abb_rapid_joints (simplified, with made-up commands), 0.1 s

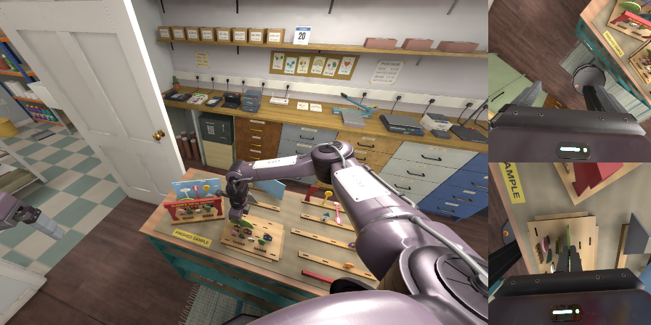R joints 78 30 -108 81 -64 -7 -90, 487 -147 91, 1 0 -100, 77 -63 1, 2. L joints -15 135 21 113 -70 39 134, 418 344 431, 0 0 -100, -1 -100 0, 110. Torso joints 894. Base. Head -22 42. Camera 121 -18 776, 69 -29 -67, -38 -93 1
T_ROB_R: MoveAbsJ [77.6,30.2,-107.6,81.1,-64.4,-7.0,-89.6], v10, fine, tool0;
T_ROB_R: g_MoveTo 2.5;
T_ROB_L: MoveAbsJ [-15.1,135.4,20.5,112.8,-69.7,38.9,134.3], v10, fine, tool0;
T_ROB_L: g_MoveTo 110.0;
Set_torso [894.5];
Set_base [0.0,0.0,0.0];
Set_head [-22.2,42.1];

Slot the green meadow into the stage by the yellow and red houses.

T_ROB_R: MoveAbsJ [76.7,29.7,-108.0,79.9,-63.3,-7.2,-90.4], v50, fine, tool0;
T_ROB_R: g_MoveTo 0.5;
T_ROB_L: MoveAbsJ [-15.3,135.6,20.6,112.7,-69.6,39.0,134.4], v10, fine, tool0;
Set_base [-0.1,-0.1,0.0];
